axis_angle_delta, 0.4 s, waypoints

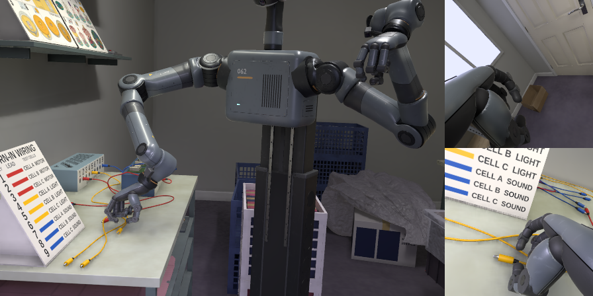R 503 -239 844, 28 15 -95, 34 -94 -5, 10, tips 17 28 107, 26 65 109, 6 44 75, -13 40 66. L 392 441 1298, 20 -2 -98, -97 10 -20, 10, tips 18 -28 107, 26 -65 109, 6 -44 75, -13 -40 67. Base. Camera 1471 771 1307, -82 -55 -16, -56 82 4

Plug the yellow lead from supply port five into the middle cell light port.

right position: 0.1 0.0 -0.1; rotation: -0.01 0.01 1.00 0.5; gripper: 1.0; thumb: 0.0 0.0 0.0; index: 0.0 0.0 0.0; middle: 0.0 0.0 0.0; ring: 0.0 0.0 -0.1
left position: -0.1 0.0 0.1; gripper: 1.0; thumb: 0.0 0.0 -0.1; index: 0.0 -0.1 0.0; middle: 0.0 0.0 0.0; ring: 0.0 -0.1 0.0
